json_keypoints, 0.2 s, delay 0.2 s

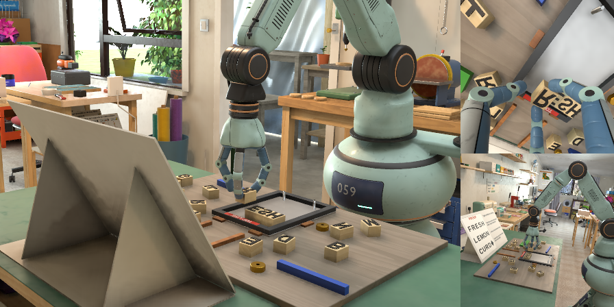R 439 -40 71, 0 -1 -100, -9 100 -1, 38, tips 0 -26 145, 24 13 146, -25 13 146. Base. Camera 1264 735 412, -69 -68 -23, -70 71 2
{"arm": {"points": [439.1, -39.4, 191.1, 441.8, -69.4, 71.3, 436.3, -11.5, 70.9], "thumb": [0.0, -25.5, 145.4], "index": [24.3, 12.6, 146.0], "middle": [-24.9, 13.5, 146.1]}, "base": [0.0, 0.0, 0.000]}

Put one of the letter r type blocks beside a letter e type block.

{"arm": {"points": [439.4, -40.4, 165.8, 439.9, -61.8, 45.7, 436.7, -18.4, 45.8], "thumb": [0.0, -25.5, 145.1], "index": [20.5, 12.4, 145.2], "middle": [-21.4, 12.7, 145.2]}}
